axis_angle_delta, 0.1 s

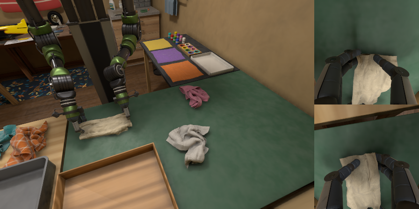R 438 -157 24, 0 0 -100, -100 5 0, 30, tips 0 -24 145, 12 23 146, -12 23 146. L 435 75 25, 0 0 -100, 100 7 0, 29, tips 0 24 146, 12 -21 147, -12 -23 147. Base. Camera 986 84 600, -69 21 -70, 32 95 -4

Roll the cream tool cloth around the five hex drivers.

right position: 0.0 0.0 0.0; gripper: 3.1; thumb: 0.0 -0.1 0.0; index: 0.0 0.1 0.1; middle: 0.0 0.0 0.0
left position: 0.0 0.0 0.0; gripper: 3.0; thumb: 0.0 0.0 0.0; index: 0.0 -0.2 0.0; middle: 0.0 0.0 0.0
base: 0.0 0.0 0.0
